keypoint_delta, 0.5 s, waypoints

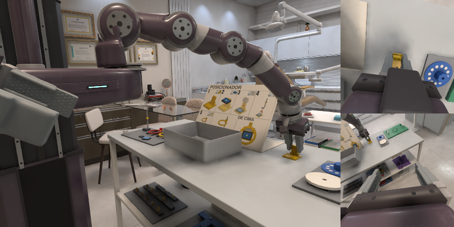R -119 29 206, 83 50 25, 26 4 -96, 94. L 461 284 757, 28 94 21, 58 0 -81, 26. Base. Camera 320, -1 17 98, 100 4 0

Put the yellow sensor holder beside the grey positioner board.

R500500500499500500499499500 L499487499486501521514501481 B500500499
